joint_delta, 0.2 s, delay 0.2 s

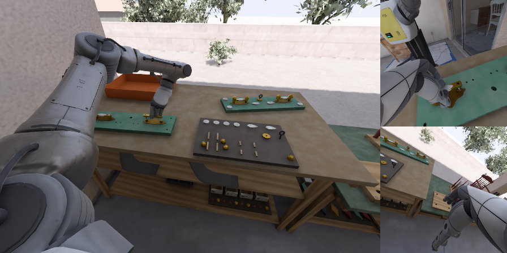R joints 16 137 -14 127 110 -36 35, 501 -451 254, 0 0 -100, 100 0 0, 104, tips 9 -10 133, 25 112 135, 7 113 135, -11 113 131. L joints 94 63 -109 72 127 -108 -130, 570 497 63, -14 32 -94, 91 42 1, 2, tips 18 -38 123, 19 -64 124, 7 -48 68, -12 -47 60. Torso joints 572. Base. Head 29 39. Camera 129 42 483, 68 38 -63, 49 -87 0

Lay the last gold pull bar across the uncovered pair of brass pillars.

L491498502500496507499498t501489495i502510496m500500500r500500500 E499500
